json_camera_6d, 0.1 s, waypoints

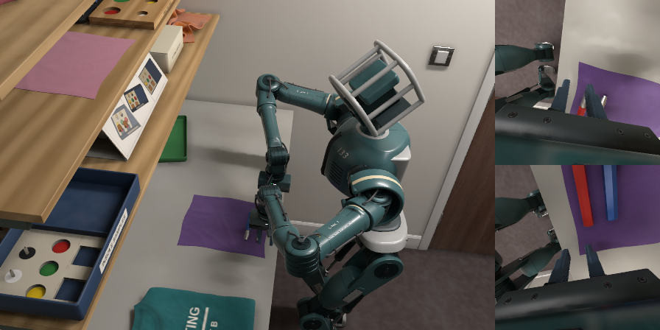R 91 132 1785, -3 77 64, -99 -13 10, 28. L 60 251 1643, -3 76 65, -99 -13 10, 28. Base. Camera 2166, 3 -76 -65
{"right": {"position": [0.091, 0.132, 1.785], "rotation": [-0.158, 0.631, -0.760, -0.987, -0.127, 0.101], "gripper": 0.028}, "left": {"position": [0.060, 0.251, 1.643], "rotation": [-0.163, 0.640, -0.751, -0.986, -0.130, 0.103], "gripper": 0.028}, "base": [0.000, 0.000, 0.000]}

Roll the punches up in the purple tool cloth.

{"right": {"position": [0.089, 0.136, 1.790], "rotation": [-0.170, 0.629, -0.758, -0.985, -0.134, 0.109], "gripper": 0.028}, "left": {"position": [0.058, 0.256, 1.646], "rotation": [-0.149, 0.643, -0.751, -0.988, -0.121, 0.092], "gripper": 0.028}, "base": [0.000, 0.000, -0.001]}
